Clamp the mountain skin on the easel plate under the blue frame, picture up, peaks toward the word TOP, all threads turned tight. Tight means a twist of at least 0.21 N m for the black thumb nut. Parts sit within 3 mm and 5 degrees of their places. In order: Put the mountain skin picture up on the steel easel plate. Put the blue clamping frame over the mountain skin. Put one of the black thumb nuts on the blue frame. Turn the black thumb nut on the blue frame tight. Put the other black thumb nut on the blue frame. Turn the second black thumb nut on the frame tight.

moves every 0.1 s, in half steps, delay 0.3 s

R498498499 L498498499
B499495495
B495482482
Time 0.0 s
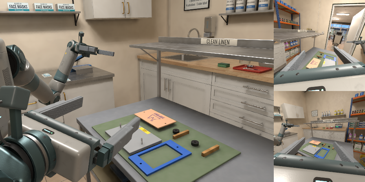C518 R485545351540507591589521459128e411608268 L458535535578507438442473423128e370598541

B490467467
B487457457
B488457457
B491467467
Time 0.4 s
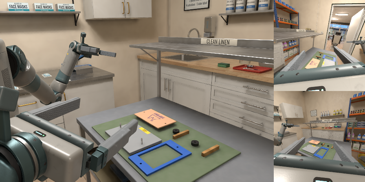C518 R482545341544508589587521455128e405608259 L465536526575507434438473426128e376598534

B495483483
R499496518
hold
hold
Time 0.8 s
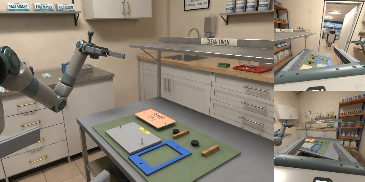C518 R475546312552507585582522447128e391608242 L475534497569508428431474432128e388598518

hold
hold
hold
hold
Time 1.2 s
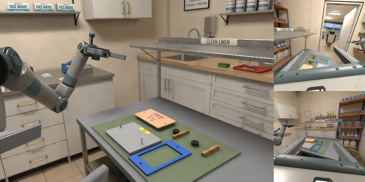C518 R475545315552507585582521447128e390608243 L475535501569507428431473432128e388598519

hold
hold
hold
hold
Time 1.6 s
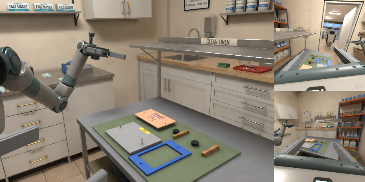C518 R475546314552507585582521447128e390608242 L475535500569507428431473432128e388598519

L499504497499500502500
L504516498499498506500
L516544493496496519500
L528574491493494531500
L539600488489490547500
L547616488483484560500
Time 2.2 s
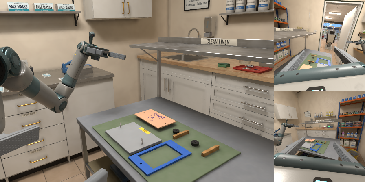C518 R475546314552507585582521447128e390608242 L475537500569509428433471432128e387599519

L549618487480478569500
L547614488480472574500e471474522
L546606490481468575500e478464529
L543598490481462575500e487456534
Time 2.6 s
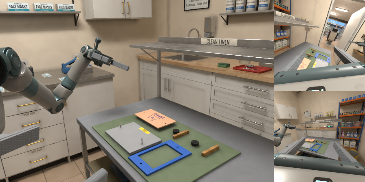C518 R475546314552507585582521447128e390608242 L483554498569523432449448431128e382599519

L542590492480456574500e495448536
L539582493481452572500e503442539
L538576495482448570500e512438539
L538570495484444567500e524436538
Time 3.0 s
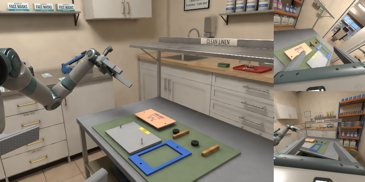C518 R475546314552507585582521447128e391608242 L490571496567544441489427433128e379593524

L536564494484438563500
L535560495485434561500
L534556497485430556500
L536552498487428553500e576464510
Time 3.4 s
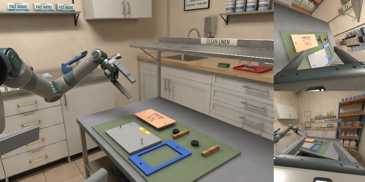C518 R475545314552507585582521447128e390608243 L496581495563562452530425442128e382583530

L537546496490424548500e588484496
L539542497492420544500e604502480
L540536496496418539500
L541534497496416535500
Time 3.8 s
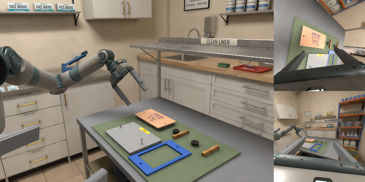C518 R475546314552507585582521447128e390608243 L503592495554579472573439470128e392576532

L545528494499414530500
L548524493501414526500e620504450
L550516490504420521500e614488456
L547510491505430515500e600472464
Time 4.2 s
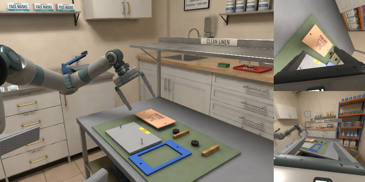C518 R475546314552507585582521447128e390608242 L509598495545589492589456509128e410579527

L536504494504448509500e575478472
L524500495504466505500
L512498500
hold
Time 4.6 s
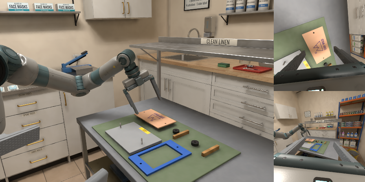C518 R475546314552507585582521447128e390608243 L517601493535593510583464544128e426576520

L500498500500498500500
hold
hold
hold
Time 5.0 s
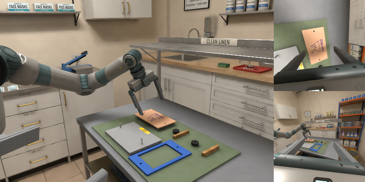C518 R475546314552507585582521447128e390608242 L519601493533593514579465549128e429576519

hold
hold
L496496500
hold
hold
L497498501
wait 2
L499500502499500502500
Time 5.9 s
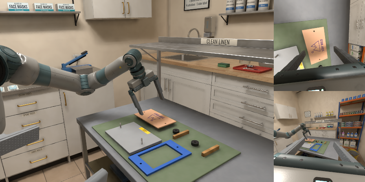C518 R475546314552507585582521447128e390608242 L519600493533593513580465549128e429576519

L500502500496500507500
L502510501493498517500e522484494
L503520502489498526500e535470493
L505534503486496536500e543460490
L504546505484496539500e548460486
L502554504485496538500e547466484
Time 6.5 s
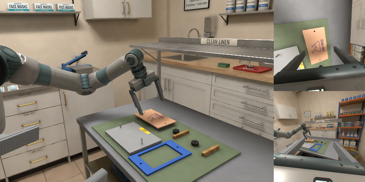C518 R475546314552507585582521447128e390608243 L519602493526596510581472551128e432574518

L502558504486496531500e540474484
L501552503490498522500e526486487
L501542503
L499528502497500505500
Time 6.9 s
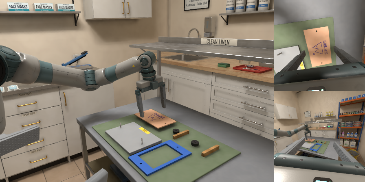C518 R475546314552507585582521447128e390608243 L520610494506600503584494554128e439568516

L498516499
hold
L498502499
hold
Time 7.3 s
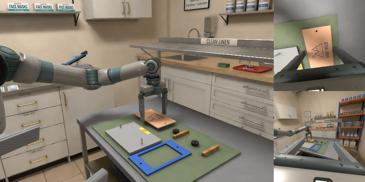C518 R475546314552507585582521447128e390608242 L520616494500600500584500554128e440568515

hold
hold
L498498499500500500460
L498498499500500500460
L498498499500500500460
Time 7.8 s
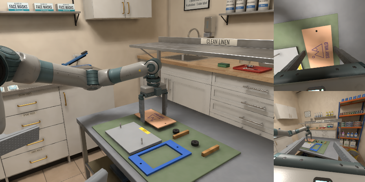C518 R475546314552507585582521447128e390608243 L520617494500600500584500554128e440568515

L498498499500500500490
L497498501500500500490
L497498501500500500490
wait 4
L500490500
L498480499e504482505
L498460496500506500500e506458513
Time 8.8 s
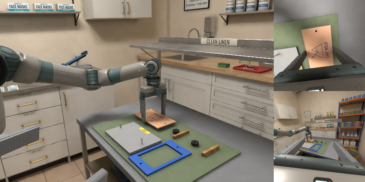C518 R475546314552507585582521447128e390608243 L520617494500600500584500554116e440568515

L493440491501518498500e503438523
L485434482500540500500e502430524
L476440470500564500500e497436524
L469460458500588500500e497456517
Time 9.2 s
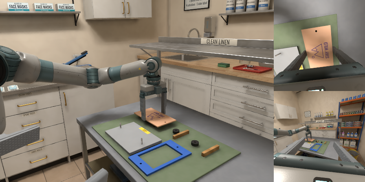C518 R475546314552507585582521447128e390608243 L520611493500600500586500550116e440563517

L464478451500604500500e493478512
L461492447500612500500e493490508
L460496446499616502500
L461498444499616502500
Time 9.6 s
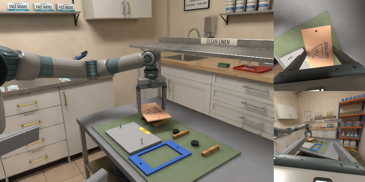C518 R475546314552507585582521447128e390608243 L516605487500600501600500506116e440555520

L461498444499618502500
L461498444500618500500
L460498446500618500500
L460496446498616499500
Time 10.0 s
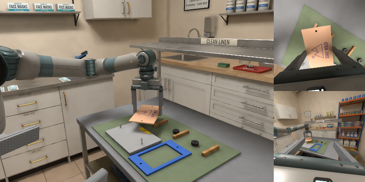C518 R475546314552507585582521447128e390608243 L510605478500600501583500445116e439554521

L460496446499616502500
L460498446499616502500
L461498444499618502500
L461498444500618500500
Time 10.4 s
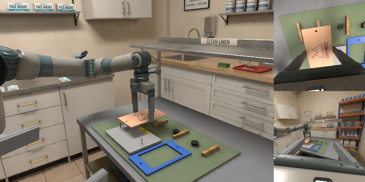C518 R475546314552507585582521447128e390608243 L505605471501600500541500409116e438554522

L461496444500618500500
L460498446500618500500
L460498446499614502500
L464498451499604502500
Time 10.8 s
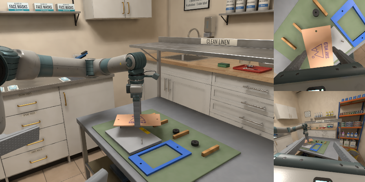C518 R475546314552507585582521447128e390608243 L498605461500600501470501405116e439554521

L469498458500590500500
L478504471500566500500
L485508482500542500500
L492514490
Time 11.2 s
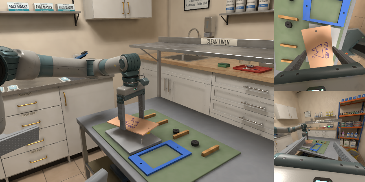C518 R475546314552507585582521447128e390608243 L493605454500600500428500431116e441554519

L495516497
L498514499
hold
hold
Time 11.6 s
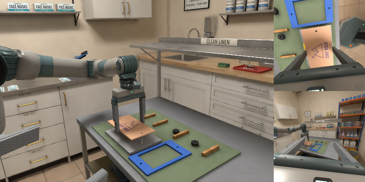C518 R475546314552507585582521447128e390608243 L492607452500600500416500445116e442555519

L497500501
hold
hold
hold
L498498499
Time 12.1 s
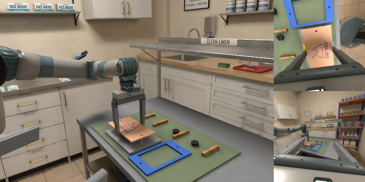C518 R475546314552507585582521447128e390608243 L492608452500600500416500445116e442556519

L498500499
L497502498
L497506498
L496508500
L497510501
L497512501
L499512502
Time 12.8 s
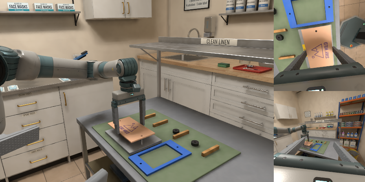C518 R475546314552507585582521447128e390608243 L491609452500600500416500445116e441556519

L499512502
L500512500
L498512499
L498512499
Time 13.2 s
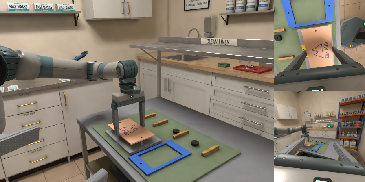C518 R475546314552507585582521447128e390608243 L491611452500600500416500445116e441557519

L497512501
L497512501
L497512501
L498512499
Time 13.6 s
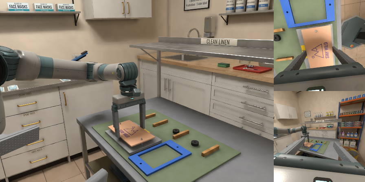C518 R475546314552507585582521447128e390608243 L492614452500600500416500445116e441559518

L498512499
L498512499
L497512501e499500502
hold
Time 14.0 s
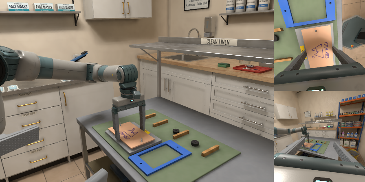C518 R475546314552507585582521447128e390608243 L491616452500600500416500445116e440560518

hold
L497498501
hold
hold
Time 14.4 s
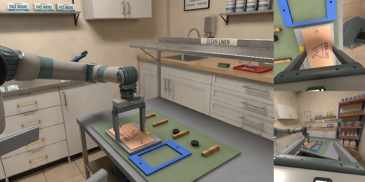C518 R475546314552507585582521447128e390608243 L491617452500600500416500445116e440559519

hold
hold
hold
L499498502500500500513
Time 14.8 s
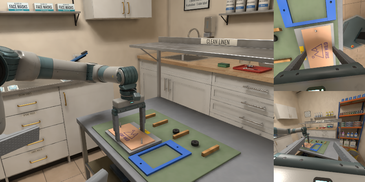C518 R475546314552507585582521447128e390608242 L491617452500600500416500445116e440559519

hold
hold
hold
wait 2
L498492499
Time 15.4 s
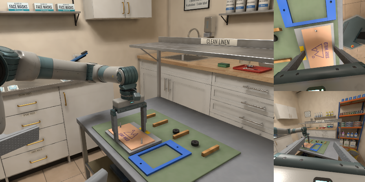C518 R475546314552507585582521447128e390608242 L491617452500600500416500445128e440559519

L498484499
L498466499
L500450496499504497500
L513440482498518492500
L529442463497536485486
L552450435500564472500
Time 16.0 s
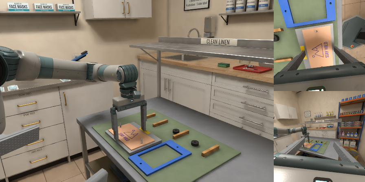C518 R475546314552507585582521447128e390608242 L492613452500600500416500446128e441558519

L572460410503588460460
L584472389509606454462
L590482379516614454466
L592490375523618460500
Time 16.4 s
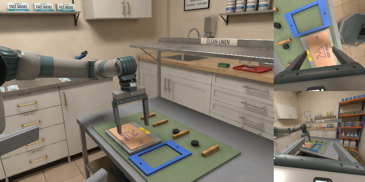C518 R475546314552507585582521447128e390608242 L500605441515599497404514478077e446555515

L590498374530618469500
L585502379534614478500
L579506386534606485500
L561506408529588489500
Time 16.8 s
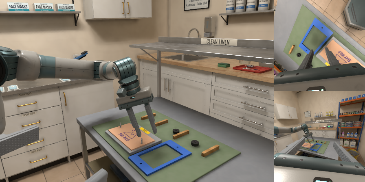C518 R475546314552507585582521447128e390608242 L513603424532595494411532534053e457555504

L544508433523566493500
L525506461515540495500
L513504482506520497500
hold
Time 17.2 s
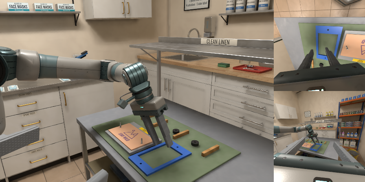C518 R475546314552507585582522447128e390608242 L525605407534594493445526580053e468551491

hold
hold
hold
hold
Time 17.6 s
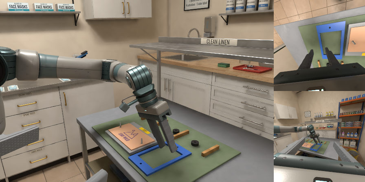C518 R475546314552507585582521447128e390608242 L526605406535593493450525583053e469551488

hold
L498498503
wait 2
L496498502501500503500
L498500503502500508500
L501506503503500518500
L502516501506500529500
L504530500507500539500
L503542499510500543500
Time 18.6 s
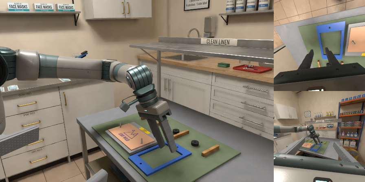C518 R475546314552507585582521447128e390608242 L526606406531595494449522583053e470551487

L503552499509500540500
L500554500507500535500
L499550502
L498542503502500513500
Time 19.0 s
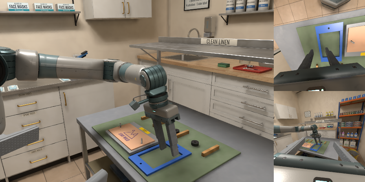C518 R475546314552507585582522447128e390608242 L527612406510599498446507584053e474550479

L498530503
hold
L497508501
hold
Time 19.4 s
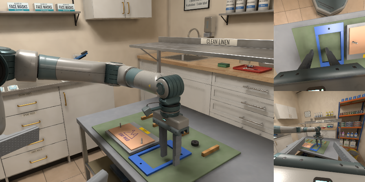C518 R475546314552507585582521447128e390608242 L527619406500600500446500584053e476553474

hold
L499498502
hold
hold
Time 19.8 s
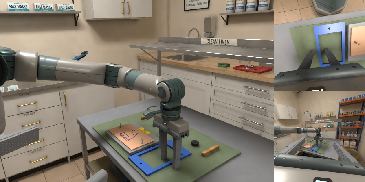C518 R475546314552507585582521447128e390608242 L527620406500600500446500584053e476554474

L499498502500500500460
L497498501500500500460
L497498501500500500460
L497498501500500500485
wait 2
